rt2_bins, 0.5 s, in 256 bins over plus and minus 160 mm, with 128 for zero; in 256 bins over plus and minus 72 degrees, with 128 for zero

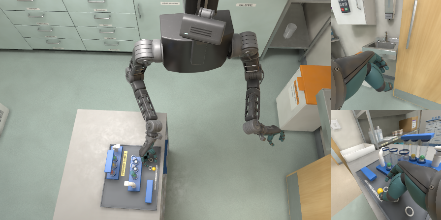R 479 -277 59, 63 29 -72, 41 -91 0, 25, tips 15 19 124, 15 74 125, 6 44 74, -10 40 66. L 414 458 94, 45 38 -81, 45 -88 -16, 41, tips 15 -19 124, 24 -75 125, 6 -75 125, -10 -40 66. Camera 848 -164 1570, -42 0 -91, 6 100 -3

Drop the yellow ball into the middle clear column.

0 145 134 103 127 128 128 214 128 133 128 128 123 128 128 128 128 128 128 129 128 128 128 128 128 128 146 128 128 128 128 128 128 128 128 128 128 128 128
